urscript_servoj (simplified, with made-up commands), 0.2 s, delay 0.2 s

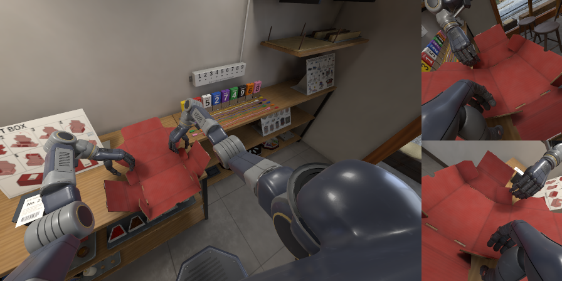R joints 5 67 -16 23 49 -95 -90, 612 -128 898, -8 -4 -100, -7 100 -3, 35, tips 15 22 124, 21 72 125, 4 72 125, -12 73 122, -28 75 109. L joints 6 65 1 27 38 -103 -82, 590 147 918, -22 -4 -97, -8 100 -2, 36, tips 15 -22 124, 21 -72 125, 4 -72 125, -13 -73 121, -28 -75 110. Torso joints 612. Base. Head -28 46. Camera 107 -38 1474, 61 -32 -72, -47 -88 0
right: servoj([0.0928, 1.1655, -0.2717, 0.3991, 0.8573, -1.6500, -1.5792])
right: rq_move(161)
right: set_thumb([0.015, 0.022, 0.124])
right: set_index([0.021, 0.072, 0.125])
right: set_middle([0.004, 0.072, 0.125])
right: set_ring([-0.012, 0.073, 0.122])
right: set_little([-0.028, 0.075, 0.109])
left: servoj([0.0993, 1.1277, 0.0228, 0.4796, 0.6566, -1.7996, -1.4372])
left: rq_move(160)
left: set_thumb([0.015, -0.022, 0.124])
left: set_index([0.021, -0.072, 0.125])
left: set_middle([0.004, -0.072, 0.125])
left: set_ring([-0.013, -0.073, 0.121])
left: set_little([-0.028, -0.075, 0.110])
set_torso([0.612])
set_base([0.000, 0.000, 0.0000])
set_head([-0.4851, 0.8031])

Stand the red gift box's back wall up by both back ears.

right: servoj([0.0859, 1.1604, -0.2708, 0.3875, 0.8561, -1.6343, -1.5841])
right: rq_move(184)
right: set_thumb([0.015, 0.026, 0.124])
right: set_index([0.021, 0.067, 0.125])
right: set_middle([0.004, 0.068, 0.125])
right: set_ring([-0.013, 0.068, 0.122])
right: set_little([-0.028, 0.070, 0.109])
left: servoj([0.0889, 1.1080, 0.0205, 0.4248, 0.6522, -1.7288, -1.4763])
left: rq_move(188)
left: set_thumb([0.015, -0.028, 0.124])
left: set_index([0.021, -0.068, 0.125])
left: set_middle([0.004, -0.067, 0.125])
left: set_ring([-0.013, -0.068, 0.122])
left: set_little([-0.028, -0.071, 0.110])
